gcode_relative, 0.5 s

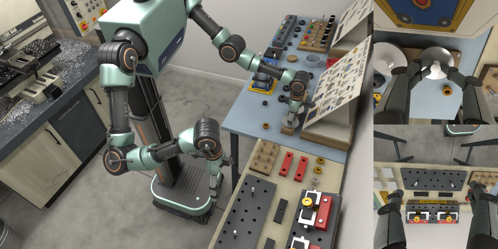R 438 -362 1097, 12 2 -99, 0 100 2, 126, tips 0 -75 146, 12 74 147, -12 74 147. L 610 151 897, 0 0 -100, -7 -100 0, 18, tips 0 19 145, 12 -16 147, -12 -17 147. Base. Camera 607 -760 1866, -37 57 -74, 91 39 -15

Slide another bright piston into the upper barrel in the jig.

T2 G91 G1 X0.0 Y0.0 Z0.0 A0.0 B0.0 C0.0 S0.3
T2 M100 (thumb) 0.0 -10.3 -3.6
T2 M100 (index) 0.0 6.3 -2.6
T2 M100 (middle) 0.0 6.7 -2.6
